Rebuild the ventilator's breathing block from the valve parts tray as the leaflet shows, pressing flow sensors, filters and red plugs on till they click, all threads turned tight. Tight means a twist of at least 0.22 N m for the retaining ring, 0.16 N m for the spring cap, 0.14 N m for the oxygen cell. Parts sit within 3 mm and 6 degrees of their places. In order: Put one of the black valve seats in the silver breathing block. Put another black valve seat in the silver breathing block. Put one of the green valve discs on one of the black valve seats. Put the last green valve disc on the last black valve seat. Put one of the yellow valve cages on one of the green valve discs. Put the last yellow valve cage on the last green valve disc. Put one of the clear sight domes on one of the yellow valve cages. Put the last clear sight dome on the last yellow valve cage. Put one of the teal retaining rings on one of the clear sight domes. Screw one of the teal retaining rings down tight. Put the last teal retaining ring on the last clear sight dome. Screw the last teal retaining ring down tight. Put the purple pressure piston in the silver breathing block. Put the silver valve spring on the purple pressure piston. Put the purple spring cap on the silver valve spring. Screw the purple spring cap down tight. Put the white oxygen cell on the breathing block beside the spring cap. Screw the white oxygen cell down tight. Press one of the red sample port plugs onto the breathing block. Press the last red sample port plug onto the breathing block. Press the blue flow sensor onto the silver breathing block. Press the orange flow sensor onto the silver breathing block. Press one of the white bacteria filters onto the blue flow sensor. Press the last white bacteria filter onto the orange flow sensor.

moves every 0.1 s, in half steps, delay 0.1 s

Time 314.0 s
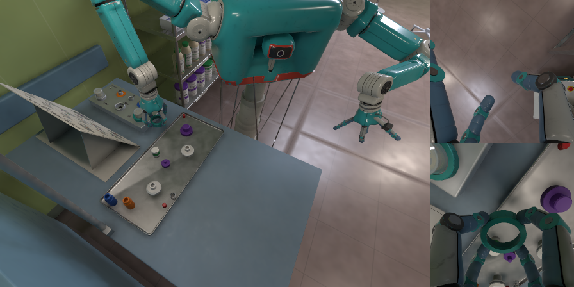C554 R439650398500600500582500443050t500469623i532500623m500533623r469500623e429526417 L641642371533592480441503419035t500525624i596500608m500476623r404500608e685592421

R444490593500478500500i476502491m501476491r523502492
R435490587500478500500i476502491m501477491r523502491
R426490583500476500500i476502491m501477491r523502491
R416490572502476502500i476502491m501476491r523502491
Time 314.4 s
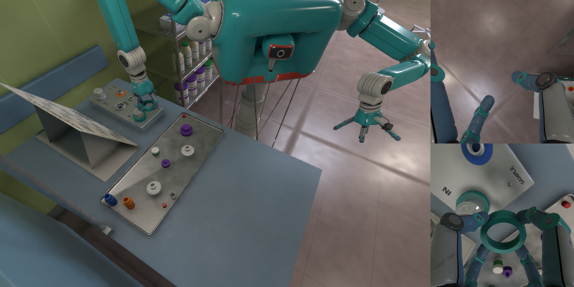C554 R426648418501600499591499458050t500469623i532500623m500533623r469500623e431522421 L641642371533592480441503419035t500525624i596500608m500476623r404500608e685592421

R408490561500476502500i476502491m501476491r523502491
R402492551500476500500i476502491m501476491r523502491
R397492542500478500500i476502490m501476491r523502491
R396492538500478502500i476502490m501476491r523502491
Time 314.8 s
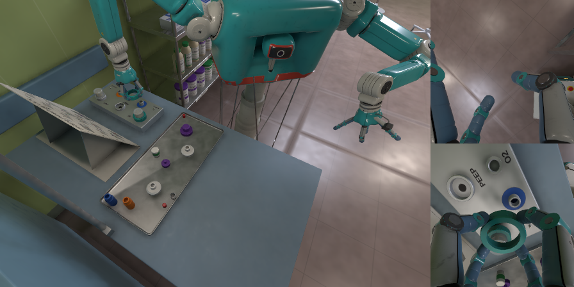C554 R405646430501600500597499475050t500469623i532500623m500533623r469500623e428526420 L641642371533592479441503419035t500525624i596500608m500476623r404500608e685592421

R395492536500476502500i476502491m501476491r523502491
R395492536500476502500i476502491m501476491r523502491
R395494536500476502500i476502491m501476491r523502491
R397500534500476500500i476502491m501476491r523502491
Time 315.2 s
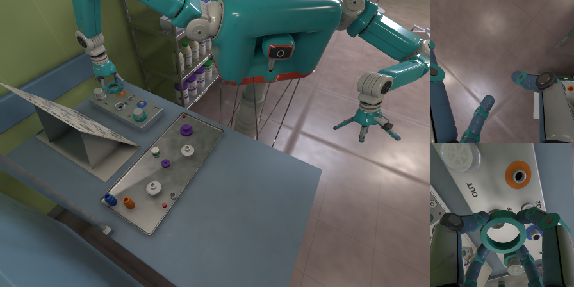C554 R382644438500600500600500493050t500469623i532500623m500533623r469500623e421534421 L641642371533592479441503419035t500525624i596500608m500476623r404500608e685592421

R399508532500478500500i476502491m501476491r523502491
R428524524500484502500i476502491m501476491r523502491
R461538512500490502500i476502491m501476491r523502491
R485530505i476502491m502476491r523502491
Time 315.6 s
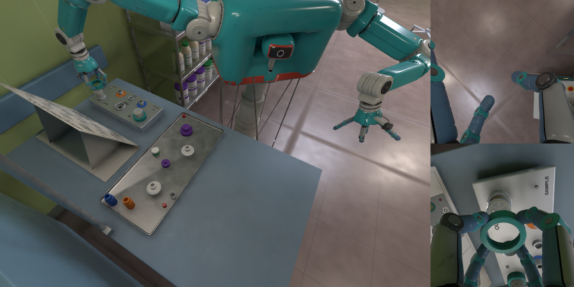C554 R365648444501600500600499507050t500469623i532500623m500533623r469500623e414547424 L641642371533592479441503419035t500525624i596500608m500476623r404500608e685592421

Ri476502491m502476491r523502491
Ri476503491m502476491r523503491
Ri476503491m502476491r523503491
Ri476503491m502476491r523503491
